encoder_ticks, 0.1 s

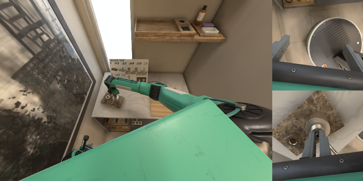R joints 48 7 -66 58 46 -81 -66, 642 -31 862, 0 0 -100, -93 -37 0, 8. L joints -32 -4 6 121 22 -80 130, 279 200 829, 18 -35 -92, -66 -74 15, 110. Torso joints 841. Base. Head -23 54. Camera 122 -27 1622, 53 -22 -81, -39 -92 0
2598,2128,1296,2712,2572,1126,1298,8,1679,2002,2121,3422,2300,1133,3526,110,841,0,0,2048,1790,2667

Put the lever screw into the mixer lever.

2571,2116,1353,2715,2521,1101,1590,0,1678,2002,2121,3423,2300,1134,3525,110,841,0,0,2048,1791,2667
